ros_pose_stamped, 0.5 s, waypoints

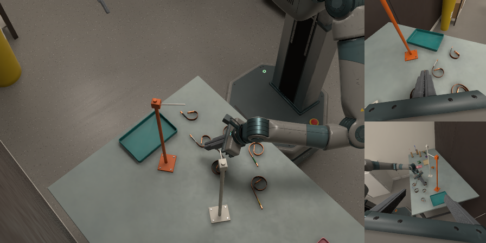R 652 -190 1304, -1 79 -61, 94 -20 -27, 128. L 624 236 883, 41 -48 -77, -77 -64 -1, 2. Camera 1094 870 2474, -25 -43 -87, -82 57 -5
right_pose: {position: {x: 0.6515, y: -0.1896, z: 1.3038}, orientation: {x: -0.732, y: -0.521, z: -0.251, w: 0.361}}
right_gripper: {position: 0.1280}
left_pose: {position: {x: 0.6241, y: 0.2359, z: 0.8826}, orientation: {x: 0.852, y: -0.399, z: 0.308, w: 0.140}}
left_gripper: {position: 0.0017}

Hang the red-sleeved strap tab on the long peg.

left_pose: {position: {x: 0.6370, y: 0.2648, z: 1.0431}, orientation: {x: 0.880, y: -0.195, z: 0.432, w: -0.031}}
left_gripper: {position: 0.0000}
